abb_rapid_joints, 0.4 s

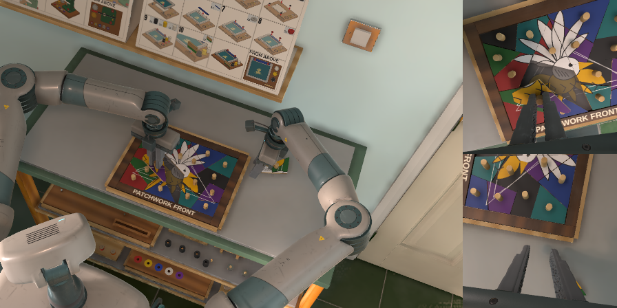R joints 102 37 -107 84 -71 74 -50, 686 -216 83, -2 19 -98, 100 4 -1, 36. L joints 100 24 -99 101 98 -83 -110, 585 64 85, 0 0 -100, -12 -99 0, 12. Torso joints 603. Base. Camera -192 -312 1451, 54 11 -83, 34 -93 10
T_ROB_R: MoveAbsJ [102.0,37.4,-106.9,83.9,-70.8,74.5,-49.7], vmax, fine, tool0;
T_ROB_R: g_MoveTo 36.5;
T_ROB_L: MoveAbsJ [99.7,23.6,-99.1,101.1,97.6,-83.5,-110.3], vmax, fine, tool0;
T_ROB_L: g_MoveTo 11.7;
Set_torso [602.5];
Set_base [0.0,0.0,0.0];

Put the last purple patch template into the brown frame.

T_ROB_R: MoveAbsJ [97.6,33.9,-106.0,64.7,-69.4,76.7,-62.3], vmax, fine, tool0;
T_ROB_L: MoveAbsJ [98.6,16.3,-98.6,100.6,96.9,-82.5,-120.4], vmax, fine, tool0;
T_ROB_L: g_MoveTo 0.0;
Set_torso [601.5];
Set_base [0.0,-0.1,0.0];
